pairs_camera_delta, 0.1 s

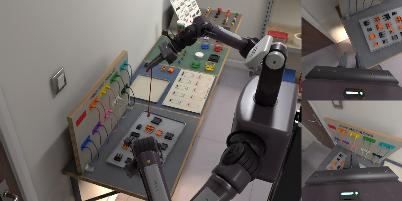R 2 -160 1594, -77 58 25, -20 -61 77, 2. L -73 281 1383, -31 46 83, 76 -41 51, 24. Base. Camera 1276, 0 -78 -63

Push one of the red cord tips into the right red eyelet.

R: position x=+0 y=+0 z=+0 rotation rx=-0.1 ry=+0.0 rz=+0.0 grip=-2 | L: position x=+0 y=+0 z=+0 rotation rx=-0.1 ry=+0.0 rz=+0.0 | base forward=-1 left=+41 turn_left=-0.1
